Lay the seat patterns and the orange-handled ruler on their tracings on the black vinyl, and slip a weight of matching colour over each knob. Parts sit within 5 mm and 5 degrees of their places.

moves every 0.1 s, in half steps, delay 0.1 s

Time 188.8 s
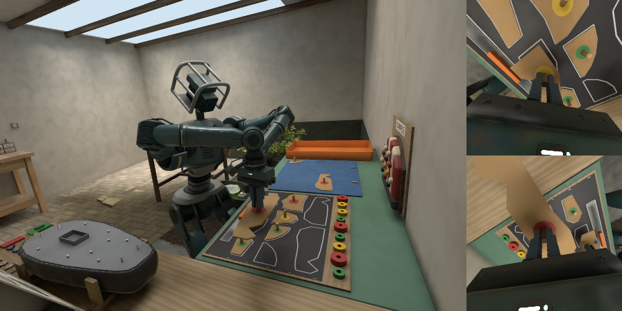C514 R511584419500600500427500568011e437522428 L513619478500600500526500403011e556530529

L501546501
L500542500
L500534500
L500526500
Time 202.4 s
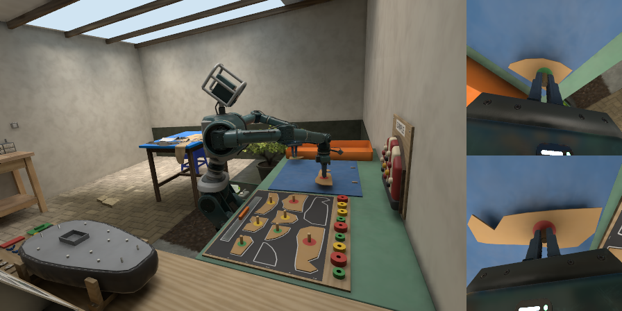C514 R620622570501600500481501402011e558550530 L606623685500600500400500492010e539545711

R472474443500502500500 L507472420500452500500e529478476
R466486428500504502500 L509484400500438500500
R463492424 L509488390500432500500
R463494424500502502500 L509494388498430500500
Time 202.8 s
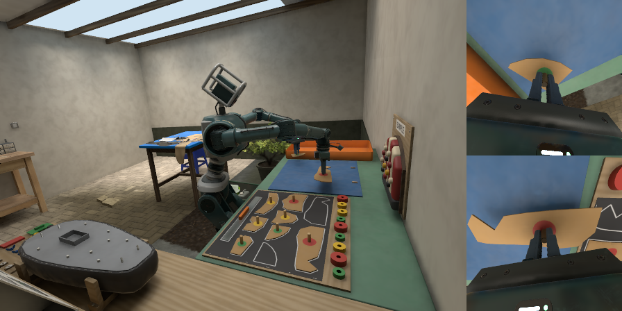C514 R614615559501600500480501402011e555543515 L608615669500600501409501459010e545541706

R463494422500502500500e468478426 L509494390498430500500e553486442
R463496422500504500500 L509494390500430500500e552482434
R463496422 L509496390500428500500e549488431
R463498422500502502500 L509498388498428500500e547494427
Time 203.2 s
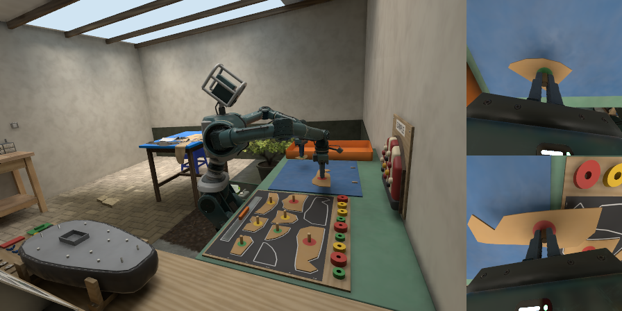C514 R606614542501600501478501403011e548539498 L610614644500600500442500419010e557538693

R463500422 L509500388498430500500e543492419
R461502423498502500500 L509500390500430500500
R461502423498504500500 L509502388500428500500
R463502424 L509504388500428498500
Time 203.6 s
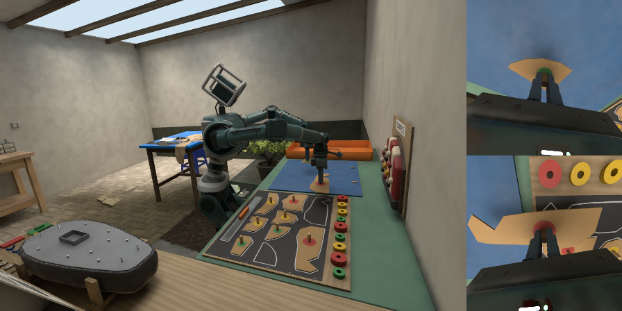C514 R598614525501600500476501403011e538537484 L612614619499600500492500400010e567537676

R463504424500502502500 L509506390500430498500
R463506422500502502500 L509506390500430500500e516504395
R463508422500504500500 L509506390500430500500
R466512428 L510506398500434498500
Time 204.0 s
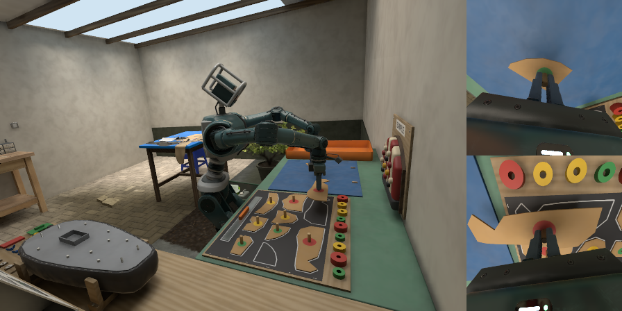C514 R590615508500600500474500403011e527539472 L613615594499600500544500410010e572538653

R469518438 L508508410500444498500
R478522461 L506506441500462498500
R489520479500502502500 L502502469498480500500
R497514492 L503500490498492500500
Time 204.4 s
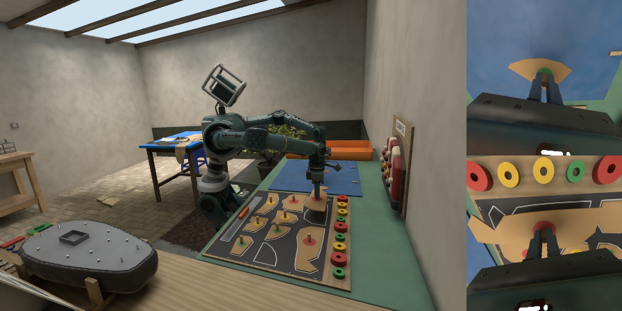C514 R583618494501600501473501404011e517541466 L615616575500600500577500436010e572542634

R500508498
hold
hold
hold
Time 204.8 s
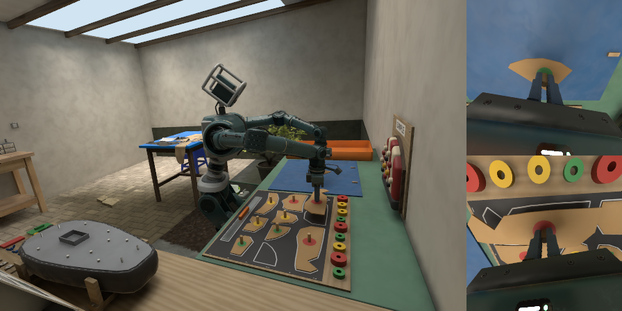C514 R583621493500600501472500404011e517542466 L615616574500600499579500439010e572543633

hold
R502510498e502496502
R504520497500500498500
R504530497
R500538500
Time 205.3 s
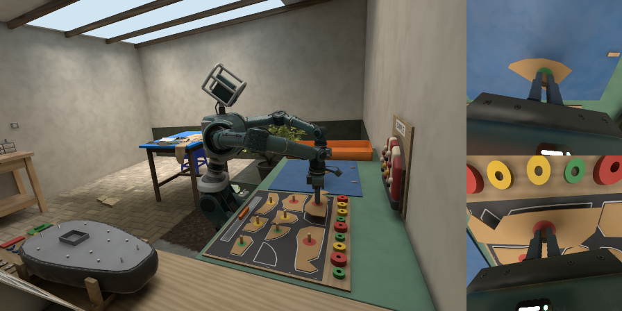C514 R583624493500600500472501404011e518542466 L615616574500600499579500439010e572543633

R500536500
R500528500
R500518500
R500508500
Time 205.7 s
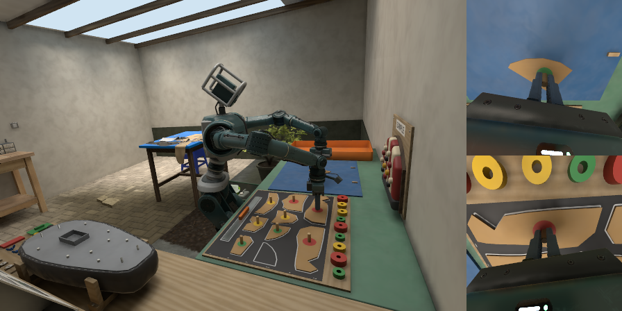C514 R583631493500600500472500404011e519545467 L615616574500600499579500439010e572543633

R500502500
hold
R500500500
hold
R500500500500500500519
hold
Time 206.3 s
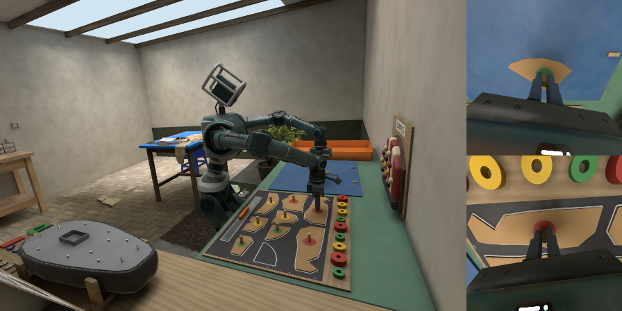C514 R583632493501600500472501404011e520546467 L615616574500600499579500439010e572543633

hold
hold
R500496500
R500476500
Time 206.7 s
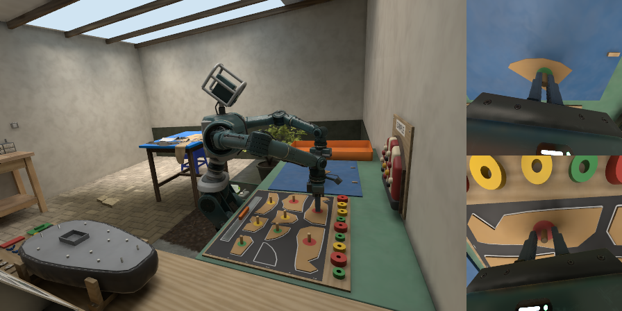C514 R583632493501600500472501404030e520546467 L615616574500600499579500439010e572543633

R500454500
R492440501
R478438503
R450440507
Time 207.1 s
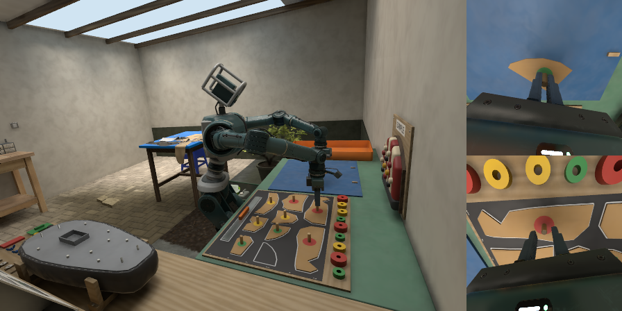C514 R582623493501600500472500404030e517543466 L615616574500600499579500439010e572543633

R421444511e430480473 L500502500502498500500
R401448514e411492470
R393454515e405510473 L502502500
R397460512498500502500
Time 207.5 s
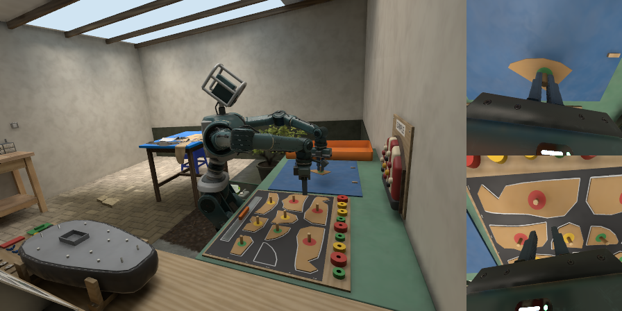C514 R567610495501600500472501404030e502540460 L615617574500600500579500439010e572543632

R409468510
R439480508
R466492505
R486498502 L502502500
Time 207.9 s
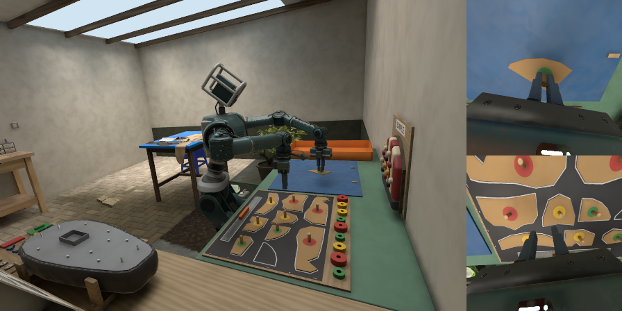C514 R548603497501600499472500404030e485544456 L616617574500600500579500439010e572543632

hold
hold
hold
B500499497
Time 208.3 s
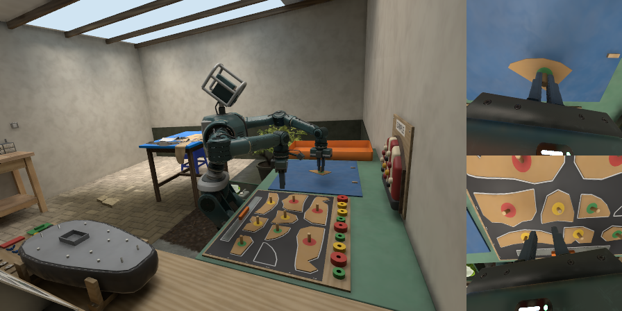C514 R546603498500600500472500404030e483545456 L616617574500600500579500439010e572544632

B500496491
B500492481
B500489471
B499485462
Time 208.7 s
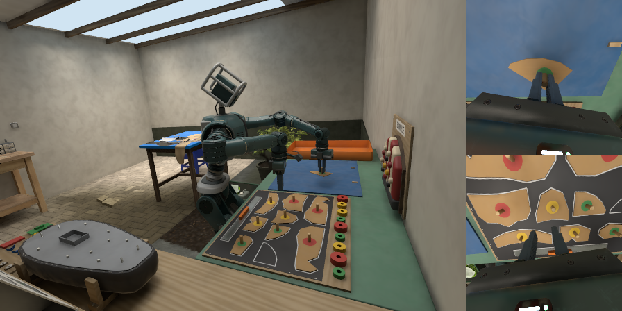C514 R542603493500600499469499405030e479545454 L615617566500600500577500436010e572544627

B499482453
B499479445
B498477439
B498474433
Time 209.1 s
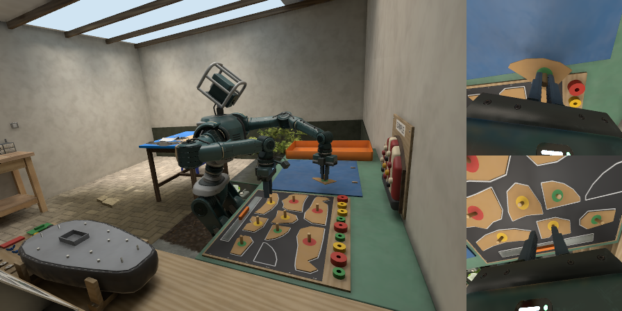C514 R524603476500600500454500411030e458545448 L607617537500600500566500425010e575544606

B498472428
B498471424
B497471422
B497470422
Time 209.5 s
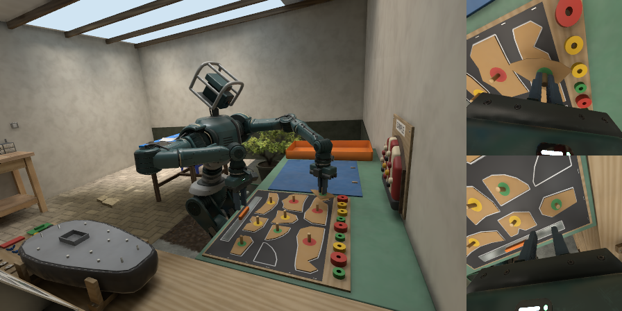C514 R494603455500600500436500423030e424545443 L588617496500600500548500412010e572544572

B497470422
B498471424
B498472427
B498474431
